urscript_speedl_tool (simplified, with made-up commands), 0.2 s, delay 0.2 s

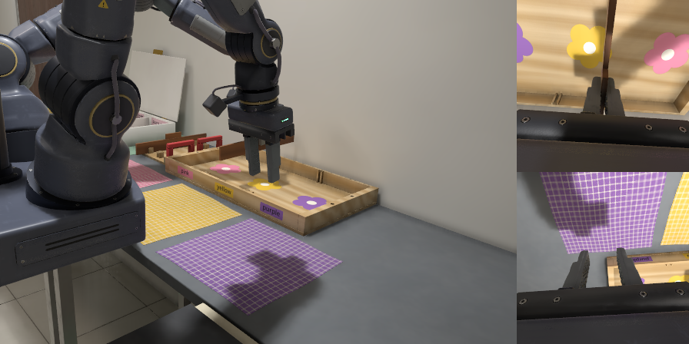R 25 239 727, 14 98 14, -71 0 71, 36. L 24 284 1136, 13 98 13, -70 0 71, 5. Base. Camera 1192, 2 31 95, 100 -6 0

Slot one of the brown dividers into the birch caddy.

right: speedl(in_tool([0.000, -0.002, 0.001, 0.00, 0.00, 0.00]), a=5)
right: rq_move(171)
left: speedl(in_tool([0.009, -0.165, 0.062, 0.01, -0.02, 0.00]), a=5)
left: rq_move(255)
set_base([0.000, 0.000, 0.00])
